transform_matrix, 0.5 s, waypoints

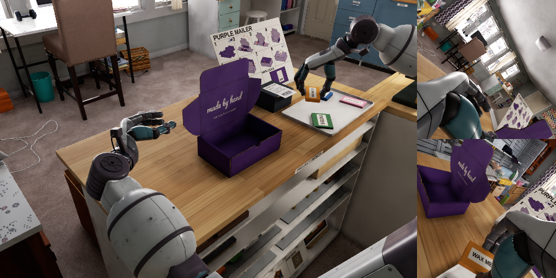R 633 -350 130, 1 1 -100, 83 55 2, 45, tips 21 24 153, 30 89 155, 6 90 154. L 760 218 179, -5 -100 -5, -100 5 8, 40, tips 21 -28 153, 30 -88 154, 6 -88 154. Base. Camera 105 647 652, 61 -56 -57, -68 -74 0
right matrix: -0.550 0.835 0.014 0.633 0.835 0.550 0.008 -0.350 -0.001 0.016 -1.000 0.130; gripper: 0.045; thumb: 0.021 0.024 0.153; index: 0.030 0.089 0.155; middle: 0.006 0.090 0.154
left matrix: 0.073 -0.996 -0.051 0.760 -0.055 0.047 -0.997 0.218 0.996 0.076 -0.051 0.179; gripper: 0.040; thumb: 0.021 -0.028 0.153; index: 0.030 -0.088 0.154; middle: 0.006 -0.088 0.154
base: 0.000 0.000 0.000

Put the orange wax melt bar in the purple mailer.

right matrix: -0.928 0.373 0.007 0.653 0.373 0.927 0.022 -0.224 0.002 0.023 -1.000 0.131; gripper: 0.031; thumb: 0.022 0.037 0.151; index: 0.030 0.081 0.153; middle: 0.006 0.086 0.153
left matrix: 0.074 -0.996 -0.051 0.760 -0.055 0.047 -0.997 0.218 0.996 0.076 -0.051 0.179; index: 0.030 -0.089 0.154
